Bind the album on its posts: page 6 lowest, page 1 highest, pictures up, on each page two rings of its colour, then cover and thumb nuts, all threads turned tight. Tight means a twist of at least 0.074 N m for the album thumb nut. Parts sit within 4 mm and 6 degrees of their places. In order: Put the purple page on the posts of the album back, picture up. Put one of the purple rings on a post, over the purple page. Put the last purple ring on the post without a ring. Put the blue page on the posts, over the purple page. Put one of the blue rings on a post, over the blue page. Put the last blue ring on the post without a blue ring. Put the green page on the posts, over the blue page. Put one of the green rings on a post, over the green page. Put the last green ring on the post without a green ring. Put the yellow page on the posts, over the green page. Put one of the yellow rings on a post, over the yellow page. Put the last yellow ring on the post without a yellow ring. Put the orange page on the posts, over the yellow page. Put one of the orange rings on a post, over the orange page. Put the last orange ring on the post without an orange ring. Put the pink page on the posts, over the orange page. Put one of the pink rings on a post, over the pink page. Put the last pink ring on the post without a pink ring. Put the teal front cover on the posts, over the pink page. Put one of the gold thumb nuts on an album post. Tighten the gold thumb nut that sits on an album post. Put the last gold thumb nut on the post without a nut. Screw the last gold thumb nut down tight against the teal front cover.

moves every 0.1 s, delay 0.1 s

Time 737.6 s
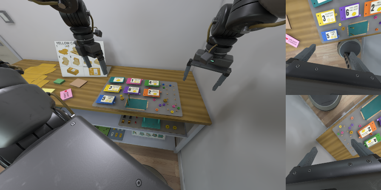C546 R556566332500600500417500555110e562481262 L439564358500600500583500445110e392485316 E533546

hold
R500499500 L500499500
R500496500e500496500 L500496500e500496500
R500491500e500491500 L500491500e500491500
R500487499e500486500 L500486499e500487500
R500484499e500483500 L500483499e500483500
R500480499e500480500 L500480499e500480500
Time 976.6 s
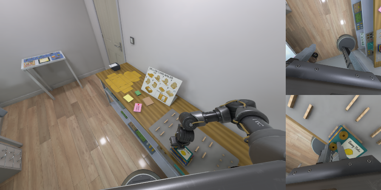C546 R553685304500600500599500485024e610592313 L370564292500600500599500511110e362485230 E493546

R500500500500552500500
R500500500500552500500
R500500500500553500500
R501500500500552500500
R501500499500552500500e502501498
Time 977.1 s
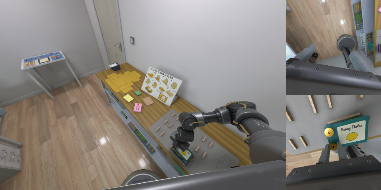C546 R553685304500600500545500411024e610594312 L370564292500600500599500511110e362485230 E493546

R501500499500551500500
R500500500500552500500
R500500500500552500500
R500500500500552500500
R500500500500552500500e502502498
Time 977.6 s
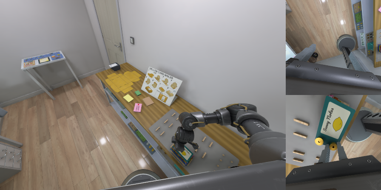C546 R553685304500600500447500415024e611596310 L370564292500600500599500511110e362485230 E493546

R500500500500552500500e499494505
R500500500500552500500
R500500499500551500500e500499501
R500500499500549500510
R500500499500531500507
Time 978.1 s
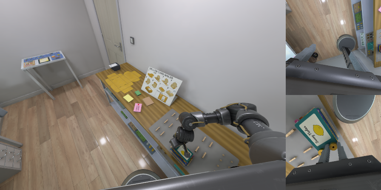C546 R553685303500600500401500483026e610595311 L370564292500600500599500511110e362485230 E493546

R500500500500512500500
hold
R500500500500496500500
R500500500500476500500
R500500500500456500500
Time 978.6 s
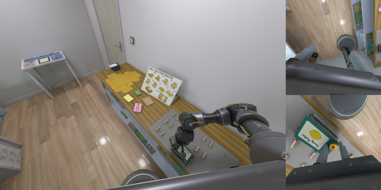C546 R554685303500600500402500480031e611595311 L370564292500600500599500511110e362485230 E493546

R500500500500446500500e499495504
R500500500500443500500
R500500500500443500500
R500500500500442500500
R501499500500442500500e499495504
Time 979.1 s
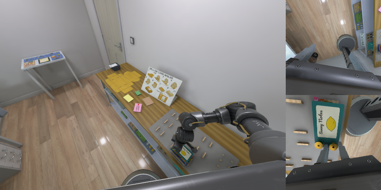C546 R553685303500600500465500406031e610594312 L370565292500600500599500511110e362485230 E493546

R501499500500443500500
R500500500500443500500
R499500500500443500500e498496504
R500500500500442500500
R500500500500443500500
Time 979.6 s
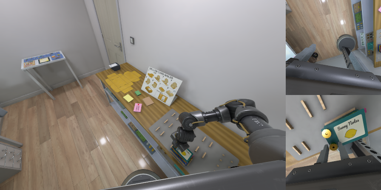C546 R553685304500600500563500422031e609591315 L370564292500600500599500511110e362485230 E493546

R500500500500443500500e498495504
R500500500500443500500
R500500500500442500500
R500500499500442500500
R500500500500443500500e497494505
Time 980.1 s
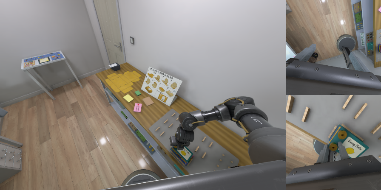C546 R553685303500600500599500515031e608589316 L370564292500600500599500511110e362485230 E493546

R500500500500443500500
R500500500500443500500
R501500500500443500500
R500499500500443500500
R500500500500443500500e497494505
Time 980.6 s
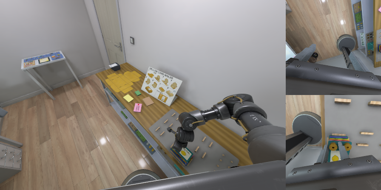C546 R554685304500600500538500593031e607587318 L370565292500600500599500511110e362485230 E493546

R500500500500443500500
R500500500500442500500
R500500500499443500500
R500500500499443500500e496494505
R500500500500443500500
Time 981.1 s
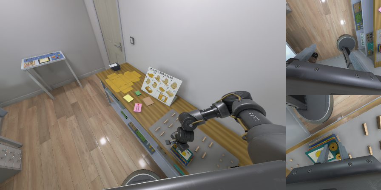C546 R554685304500600500440500580031e605585320 L370565292500600500599500511110e362485230 E493546

R500499500500446500500
R500500499500466500500
hold
R500500500500498500500
R501500500500500500490
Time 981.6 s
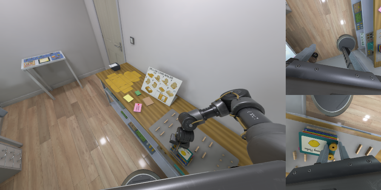C546 R553685304500600500408500540031e604584321 L370565292500600500599500511110e362485230 E493546

hold
R500500500
hold
hold
R500500500500500500496
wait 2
R500500500500523500500
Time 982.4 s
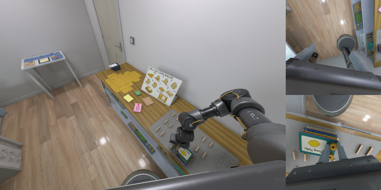C546 R554685304500600500408500540024e604584321 L370565292500600500599500511110e362485230 E493546

R500500500500546500500e503502498
R500500500500556500500
R500500500500557500500
R500500500500557500500
R500500500500557500500e503504497
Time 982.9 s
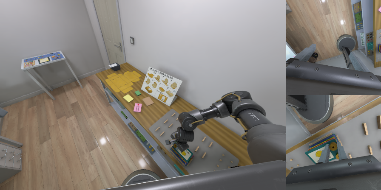C546 R554685304500600500477500597024e606586319 L370565292500600500599500511110e362485230 E493546

R500500500500557500500
R500500500500557500500
R500500500500557500500
R500500500500557500500e502503497
R500500500500557500500
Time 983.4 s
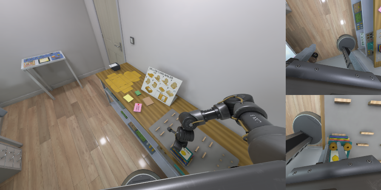C546 R553685304500600500571500570024e607588317 L370564292500600500599500511110e362485230 E493546

R500500500500557500500
R500500500500557500500
R500500500500557500500e501502498
R500500500500557500500
R500500500500557500500
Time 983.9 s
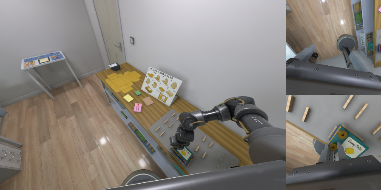C546 R553685304500600500597500474024e609590316 L370564292500600500599500511110e362485230 E493546

R500500500500557500500
R500500500500557500500
R501500500500557500500e500503498
R501500499500557500500
R501500499500557500500
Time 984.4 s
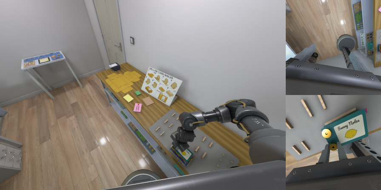C546 R554685304500600500528500404024e610592314 L370564292500600500599500511110e362485230 E493546

R500500500500557500500
R500500500500558500500
R500500500500556500500e500502498
R500500499500557500500
R500500500500557500500
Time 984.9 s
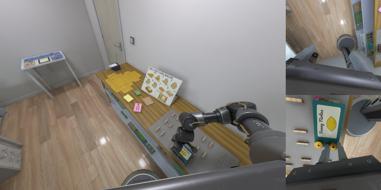C546 R553685304500600500432500427024e610594312 L370564292500600500599500511110e362485230 E493546

R500500500500557500500
R501500500500553500510e501502498
R500500500500534500507
hold
hold
